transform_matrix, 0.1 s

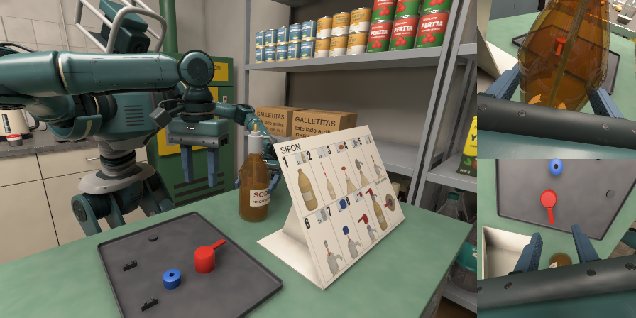R 508 -238 200, 0 1 -100, -100 -6 0, 46. L 532 -12 98, 4 -97 -25, -100 -4 -1, 92. Base. Camera 783 -618 382, -43 86 -29, 89 45 1
right matrix: 0.057 -0.998 0.004 0.508 -0.998 -0.057 0.007 -0.238 -0.007 -0.004 -1.000 0.200; gripper: 0.046
left matrix: 0.001 -0.999 0.041 0.532 -0.252 -0.040 -0.967 -0.012 0.968 -0.009 -0.252 0.098; gripper: 0.092
base: 0.000 0.000 0.000

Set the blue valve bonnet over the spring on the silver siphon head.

right matrix: 0.211 -0.978 0.004 0.504 -0.977 -0.211 0.008 -0.277 -0.007 -0.006 -1.000 0.166
left matrix: 0.000 -0.999 0.042 0.532 -0.251 -0.040 -0.967 -0.012 0.968 -0.010 -0.251 0.098; gripper: 0.082
